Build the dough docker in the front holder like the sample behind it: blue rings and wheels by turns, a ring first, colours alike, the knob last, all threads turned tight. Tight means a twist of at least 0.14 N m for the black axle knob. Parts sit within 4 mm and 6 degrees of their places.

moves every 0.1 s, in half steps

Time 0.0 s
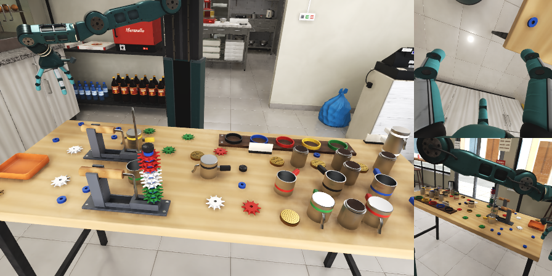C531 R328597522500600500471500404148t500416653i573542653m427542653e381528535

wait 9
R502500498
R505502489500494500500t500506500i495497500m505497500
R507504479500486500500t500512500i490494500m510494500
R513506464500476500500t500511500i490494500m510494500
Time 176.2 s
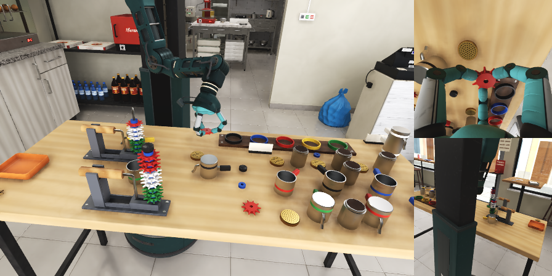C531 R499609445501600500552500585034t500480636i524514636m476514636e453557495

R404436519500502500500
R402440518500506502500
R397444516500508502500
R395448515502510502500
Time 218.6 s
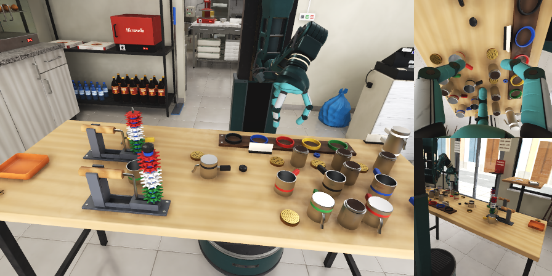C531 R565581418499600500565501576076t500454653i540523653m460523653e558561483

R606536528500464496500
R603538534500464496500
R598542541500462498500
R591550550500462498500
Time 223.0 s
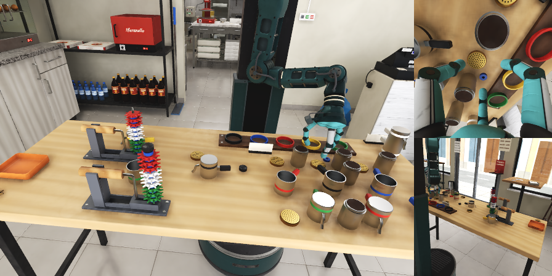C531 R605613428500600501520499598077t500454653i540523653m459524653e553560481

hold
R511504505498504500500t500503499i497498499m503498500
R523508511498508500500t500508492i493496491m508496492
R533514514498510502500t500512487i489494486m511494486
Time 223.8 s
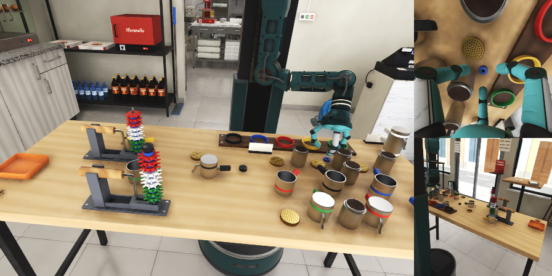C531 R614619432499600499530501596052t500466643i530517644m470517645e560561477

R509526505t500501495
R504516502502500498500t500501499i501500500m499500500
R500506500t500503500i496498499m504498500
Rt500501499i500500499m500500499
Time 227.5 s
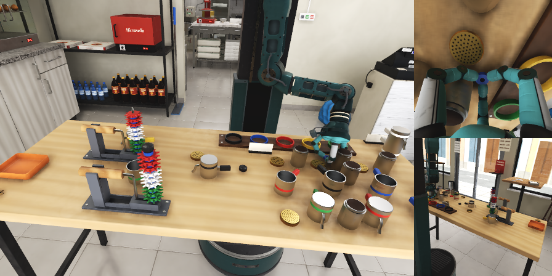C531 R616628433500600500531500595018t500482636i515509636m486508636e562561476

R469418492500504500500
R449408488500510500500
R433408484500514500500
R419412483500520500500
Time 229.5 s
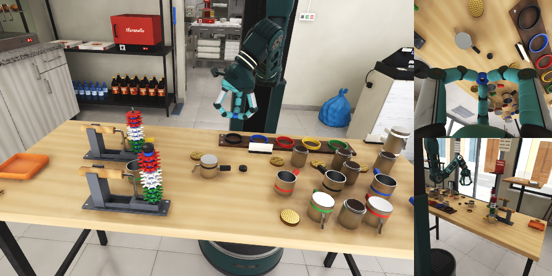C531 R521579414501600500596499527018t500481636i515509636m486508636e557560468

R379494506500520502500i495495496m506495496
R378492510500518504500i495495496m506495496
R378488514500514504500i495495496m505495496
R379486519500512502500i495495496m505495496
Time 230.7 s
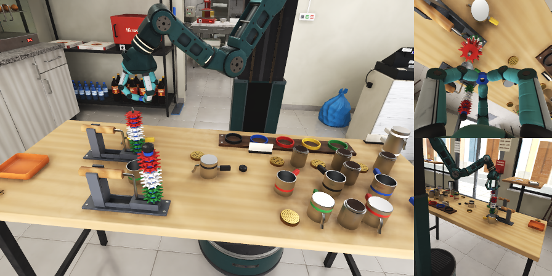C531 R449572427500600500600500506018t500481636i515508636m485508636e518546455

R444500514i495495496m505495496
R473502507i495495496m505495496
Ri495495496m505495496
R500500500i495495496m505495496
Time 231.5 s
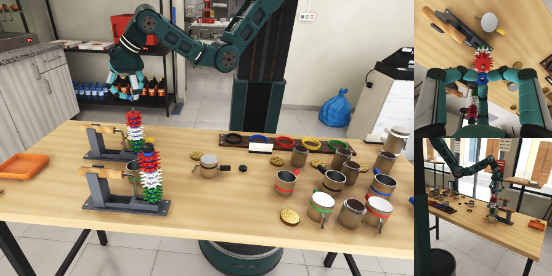C531 R441573429499600500600501506018t500481636i515508636m485508636e514543455

R502538500i495495496m505495496
R502534500i495495496m505495496
R502530500i495495496m505495496
R500526500i495495496m505495496
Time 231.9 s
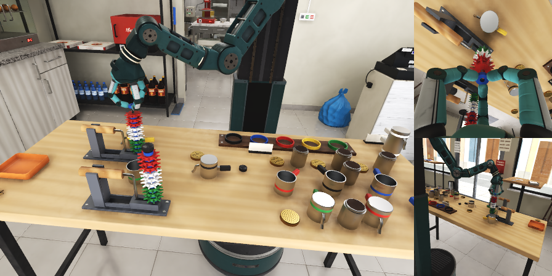C531 R442581429500600500600500506018t500481636i515508636m485508636e516545456

R500522500i495495496m505495496
R500520500i495495496m505495496
R500512500i495495496m505495496
Ri495495496m505495496
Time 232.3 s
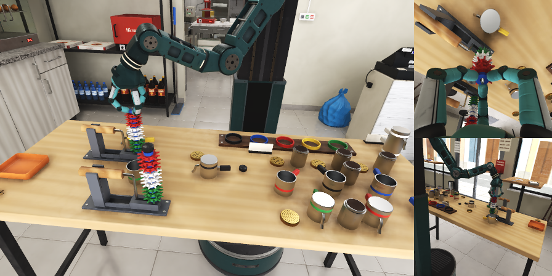C531 R441585429500600500600500506018t500481636i515508636m485508636e517546456

Ri495495496m505495496
Ri495495496m505495496
Rt500503498i496496497m504496497
R500500500500500498500t500501499i499499499m501499499
Rt500499500i501500500m499500500
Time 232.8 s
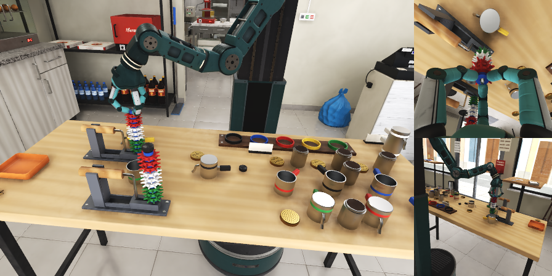C531 R442585429500600500600500506019t500481636i515509636m485509636e517546456

R500498500t500499500i501501500m499501500
R500494500t500498500i502501500m498501500
R500478500t500498500i502501500m498501500
R502462500t500494500i506503500m495503500
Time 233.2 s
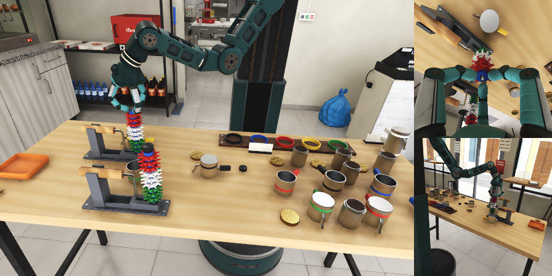C531 R442582429500600500600500506024t500479636i517510636m483510636e516545456

R512452497498502500500t500489500i510506500m490506500
R527450493t500489502i511506502m489506502
R558458488500506500500
R589472482502508500500
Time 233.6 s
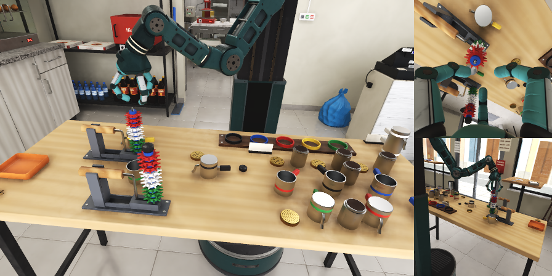C531 R449573427500600500600500503048t500467638i528516638m473516638e517546455

R607498478502510498500
R611518478500510498500
R609536480500510498500
R605544482500508498500
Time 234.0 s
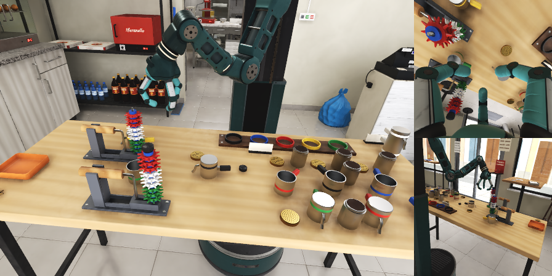C531 R472577423500600500600500496049t500466638i528516638m472516638e532553456

R601552483500506498500
R598556485500506500500
R598560485500506500500
R598560485500506498500
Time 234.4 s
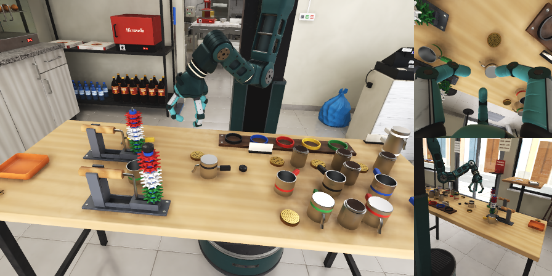C531 R492588419500600500600500492049t500466638i528516638m472516638e547559462

R598560487500504498500
R598558487500504498500
R598558489
R598558491500502500500
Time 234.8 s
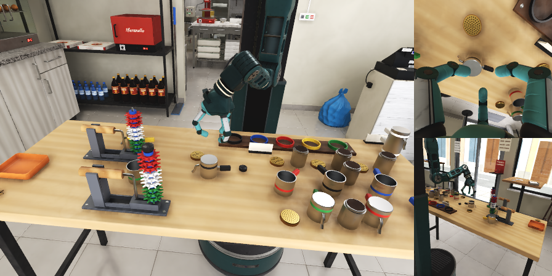C531 R512600417500600500599500489049t500466638i528516638m472516638e557561471

R595562493
R593566492
R581572493
R567574493
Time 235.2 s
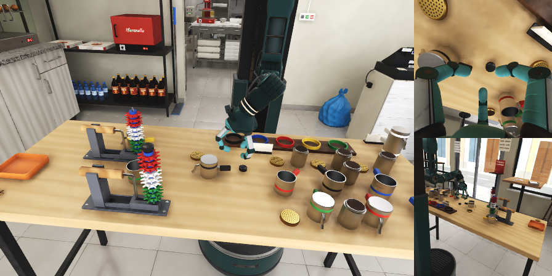C531 R530614416499600501599501489049t500466638i529516638m472516638e561561478

R543566495498502498500
R522550498
R508528499
hold
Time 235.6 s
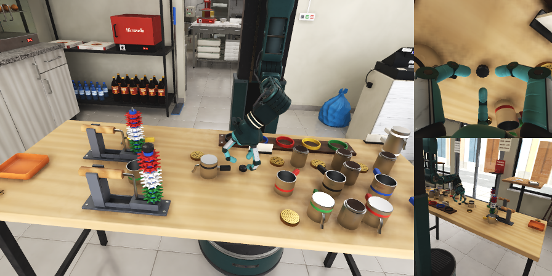C531 R535623415500600500599500488049t500467638i529516638m472516638e561561478

hold
hold
R498518500t500505498i496498498m503498498
R498536502t500503498i498499499m502499499
R500538502t500502499i499499499m501499499
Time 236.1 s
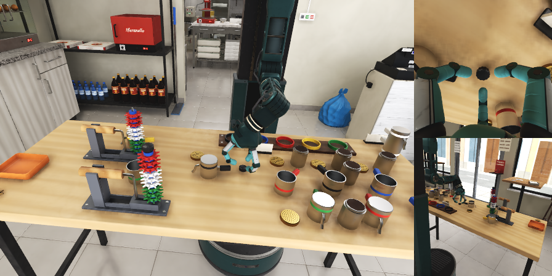C531 R535627415500600500599500488044t500470637i526515637m473515637e561561478

R500528500500498500500t500498501i498499499m501499499
R500516498t500501500i496497498m504498498
Ri499499500m501499500
Rt500501499i498499499m502499499
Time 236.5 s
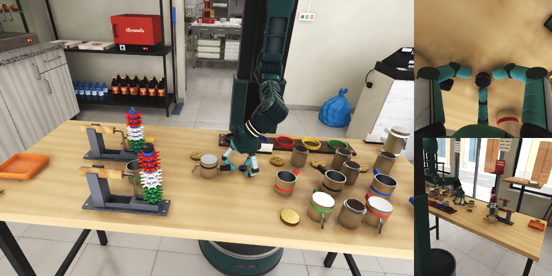C531 R535631415500600500599500489040t500470637i524514636m476514636e561561478

Rt500501500i501501501m499500501
Rt500503500i498499500m502499500
Rt500505500i496498501m504498501
Rt500505500
Rt500504500i496498500m504498500
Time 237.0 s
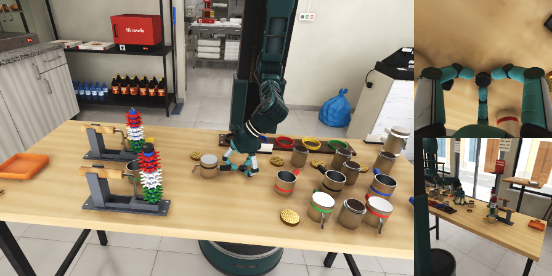C531 R535631415500600500599500489033t500475636i521512637m478513637e561561478

Rt500503500i495497500m504497500
Rt500503500i495497500m504497500
Rt500503500i495497500m504498500
Rt500504500i500500499m500500499
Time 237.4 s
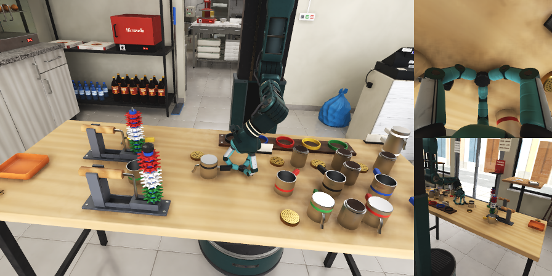C531 R535631415500600500599500489025t500478637i517510637m482510637e561561478

Rt500500499i498499498m502499498
Rt500501498i495497496m505497497
Rt500503497i492495495m508496496
hold
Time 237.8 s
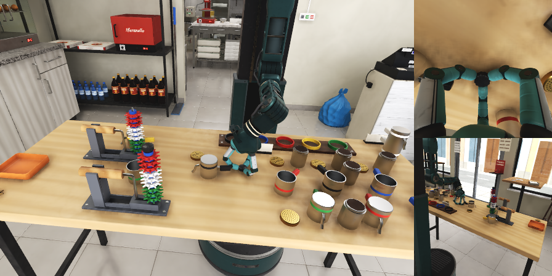C531 R535631415500600500599500489023t500478636i516509636m483510636e561561478

Ri494496497
R500498500
R500484500
R496466500500498502500t500504498
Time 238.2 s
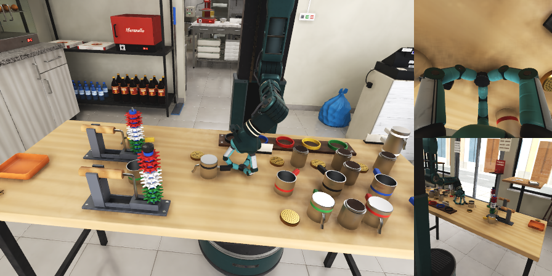C531 R535630415500600500599500489023t500478636i516509636m483510636e561561478

R484440502
R467418504
R447408508
R428412512
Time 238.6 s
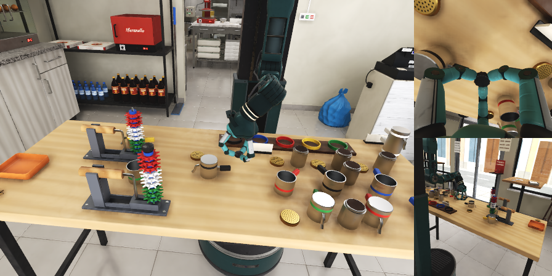C531 R528614416499600499600500490023t500478636i516509636m483510636e561561478

R414418512502498500500
R406426514
R402434515500496500500
R399438517500494500500
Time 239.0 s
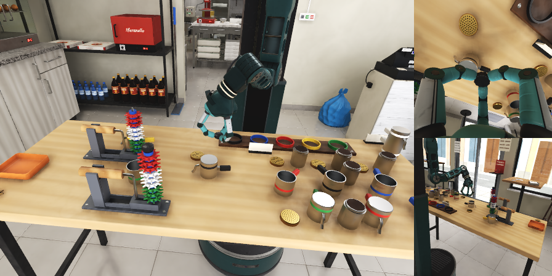C531 R510599419500600500600500492023t500478636i516509636m483510636e558561472

R397442517500490502500
R396446516502490502500
R393448518502488502500
R393450518500488500500
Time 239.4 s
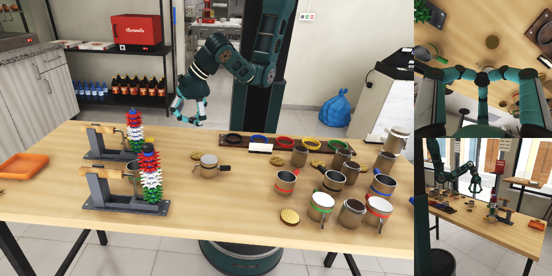C531 R488587422500600500600500499023t500478636i516509636m483510636e548559464

R391454518500488500500
R389454518500488502500
R389456518500488502500
R392458516500488502500
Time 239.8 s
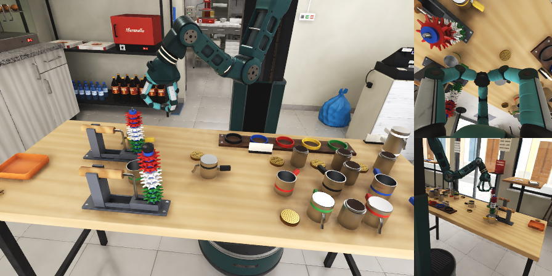C531 R466578426500600500600500507023t500478636i516509636m483510636e532554458

R392466512500488502500
R396476510500488502500
R416486511500492500500
R443492508500494500500
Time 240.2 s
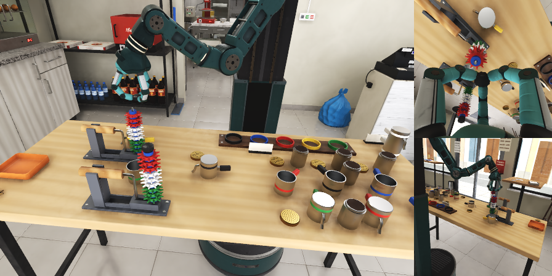C531 R445573428501600500599500515023t500478636i516509636m483510636e516545456

R472498503
hold
hold
R502500500500500502500
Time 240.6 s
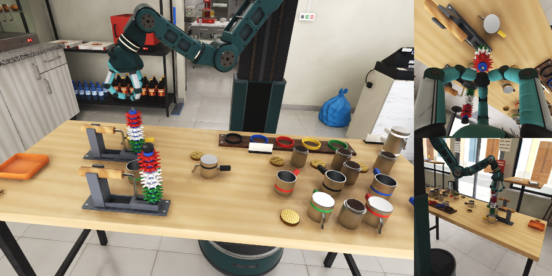C531 R441572429500600500599500517023t500478636i516509636m483510636e513543456

Rt500504497i495496497m505495497
Rt500505497i494495497m507495496
R500504500t500507496i492494495m508494495
R502508500i492494494m509493494
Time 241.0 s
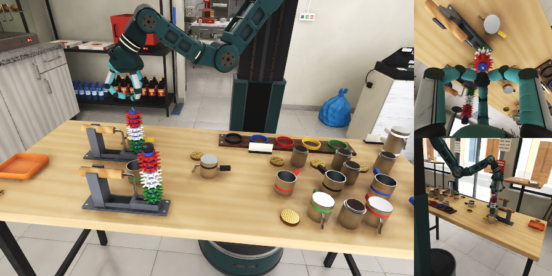C531 R441573429500600500599500517022t500479635i516509636m483510636e513544456

R502512500i492494494m509493494
R502512498i492494494m509493494
R502512498i492494495m508493494
R502512500i492494495m508493494
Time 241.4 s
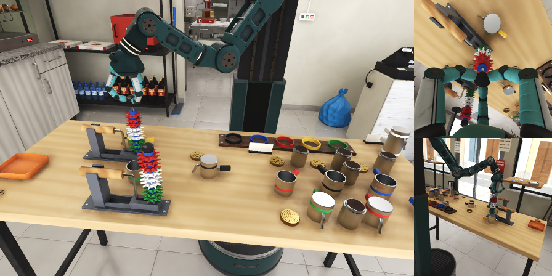C531 R441575429500600500599500517022t500479635i515509636m483510636e514544456

R500514500i492494495m508493494
R500512500i492494495m508493494
R500512500i492494495m508493494
R500510500i492494495m508493494
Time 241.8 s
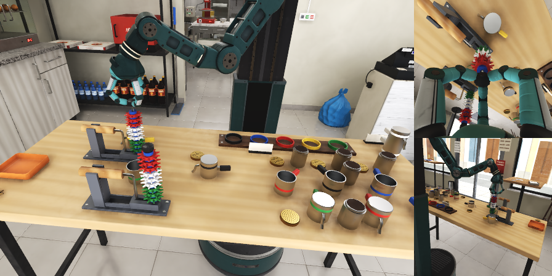C531 R441578429500600500599500517022t500479635i515509636m483510636e515545457

R500512500i492494495m508493494
R500512500i492494495m508493494
R500512500i492494495m508493494
R500512500i492494495m508493494
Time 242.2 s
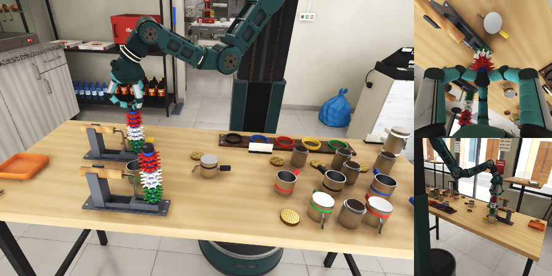C531 R441580429500600500599500517022t500479635i516509636m483510636e516545457

R502512500i492494495m508493494
R502512500i492494495m508493494
R500514500i492494495m508493495
R500498500i492494495m508493496
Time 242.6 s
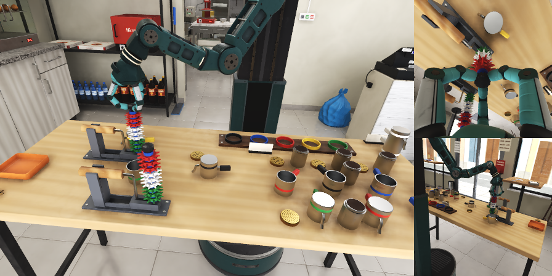C531 R441582429499600499599501517021t500480634i516509636m484509634e516546457

Ri492494495m508494496
Ri492493494m508493495
Ri491493494m508493495
Ri491493494m508493495
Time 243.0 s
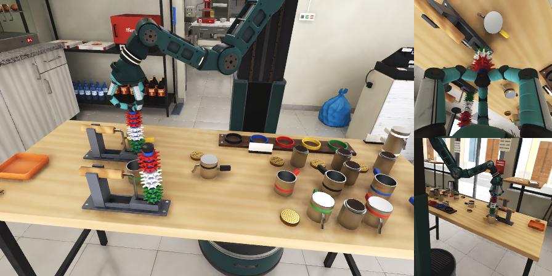C531 R441581429500600500599500517022t500480635i516509636m484509635e516546457

Ri491493494m508493495
R500500502502502500500i491493494m508493495
R500500500502504500500i491493494m508493495
R500500500502508500500i491493494m508493495
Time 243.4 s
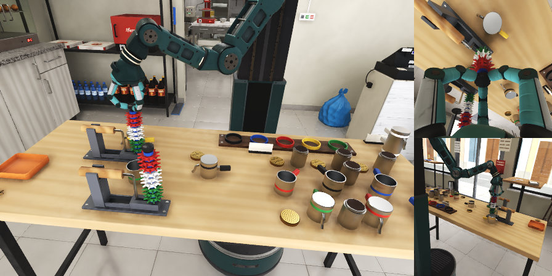C531 R441581429500600500599500515022t500480635i516509637m484509635e516546457

R500500500500512500500i491493493m508493495
R500500500500538500500t500505497i491493493m508493495
R500502500500576498500i491493493m508493495
R500500500500602500500i491493493m508493495
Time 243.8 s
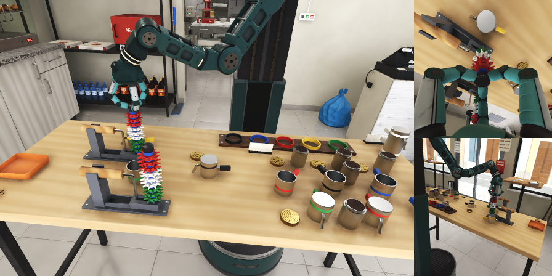C531 R442581429500600500599500488022t500479635i516509636m484509635e515544454

R500500498502612500500i491493493m508493495
R500500498502614500500i491493493m508493495
R500500498500614500500i491493493m508494495
R500500500500614500500i491493493m508494495
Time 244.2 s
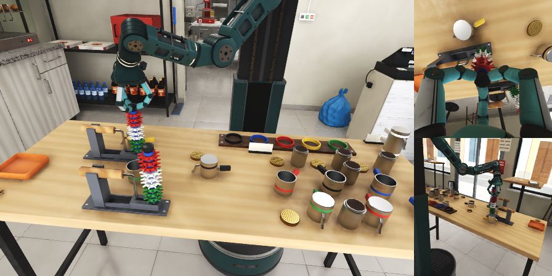C531 R442581429500600500560500420022t500479635i516509636m484509635e508536447

R500500500500614500500i491493493m508493495
R500500502502590500500i491493493m507494495
R500500502502548498500i491493493m507494495
Ri491493493m507493495
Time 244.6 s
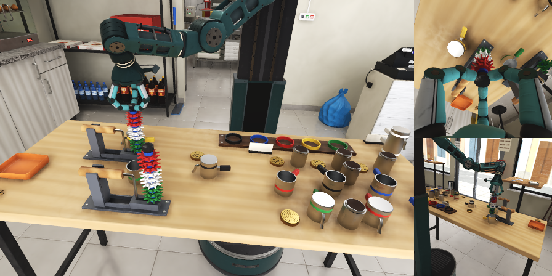C531 R441581429500600501504501400022t500479635i516509636m484509635e500525443

Ri491493493m507494495
Ri491493493m507494495
R502498498500498502500t500503499i495496497m504497498
R500496498498498504500t500500499i499500500m501500500
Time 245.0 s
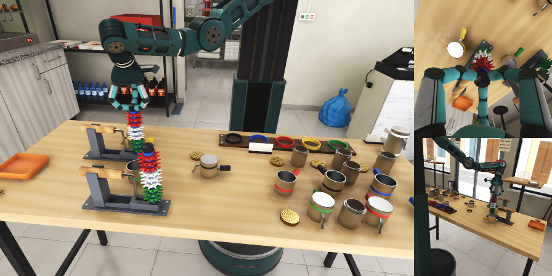C531 R441581429501600500504500400022t500479635i516509636m484509635e500525443

R500496496498492502500t500499500i501500500m499500500
R502498498500484500500t500498500i501501500
R500498498500460500500i501500499m499500499
R500500500498422500500
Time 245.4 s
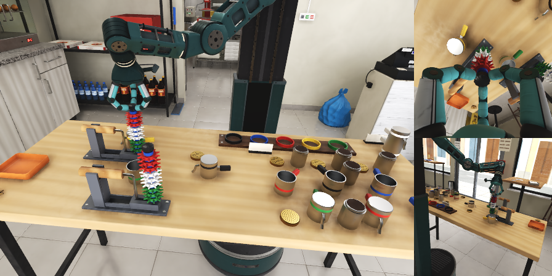C531 R441581428500600500517500402026t500477635i518510637m482510635e502528444

R502500500500394500500t500500499
R502500502500384502500
R502498500500382502500t500501499
R500500502500384500500
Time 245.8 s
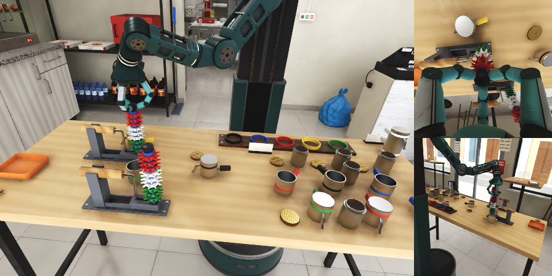C531 R442581428500600499582499442027t500477635i518510636m482510635e512540450

R500500502500384500500
R500500502500384500500
R500500502500408502500
R500500502500452502500
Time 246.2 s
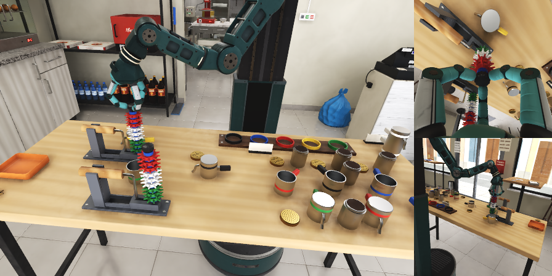C531 R442581428500600500599500515027t500477635i518510636m482511635e516545457

hold
hold
hold
hold
